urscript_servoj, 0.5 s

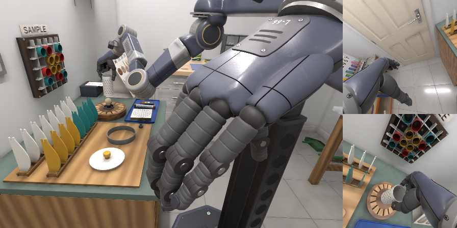R joints 10 54 59 96 -23 -94 -44, 424 -541 215, 0 1 -100, 83 -55 0, 30, tips 15 14 124, 15 74 125, 6 45 63, -10 43 56, -22 42 51. L joints 86 79 -49 127 83 -99 33, 361 311 359, 0 0 -100, -100 0 0, 96, tips 15 12 123, 21 -106 124, 4 -106 125, -13 -107 122, -28 -104 102. Torso joints 652. Base. Camera 461 433 485, -34 -83 -44, -93 35 5
servoj([0.1759, 0.9424, 1.0255, 1.6819, -0.4093, -1.6385, -0.7659]) # right
rq_move(176) # right
set_thumb([0.015, 0.014, 0.124]) # right
set_index([0.015, 0.074, 0.125]) # right
set_middle([0.006, 0.045, 0.063]) # right
set_ring([-0.010, 0.043, 0.056]) # right
set_little([-0.022, 0.042, 0.051]) # right
servoj([1.5089, 1.3833, -0.8596, 2.2180, 1.4532, -1.7228, 0.5702]) # left
rq_move(0) # left
set_thumb([0.015, 0.012, 0.123]) # left
set_index([0.021, -0.106, 0.124]) # left
set_middle([0.004, -0.106, 0.125]) # left
set_ring([-0.013, -0.107, 0.122]) # left
set_little([-0.028, -0.104, 0.102]) # left
set_torso([0.652])
set_base([0.000, 0.000, 0.0000])

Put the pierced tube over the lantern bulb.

servoj([0.2756, 0.9081, 1.0530, 1.5154, -0.3008, -1.5312, -0.8691]) # right
rq_move(217) # right
set_thumb([0.016, 0.026, 0.123]) # right
set_index([0.016, 0.062, 0.123]) # right
set_ring([-0.011, 0.044, 0.055]) # right
set_little([-0.021, 0.041, 0.052]) # right
servoj([1.5066, 1.3878, -0.8566, 2.2160, 1.4565, -1.7249, 0.5723]) # left
set_torso([0.651])
set_base([0.000, 0.000, 0.0002])
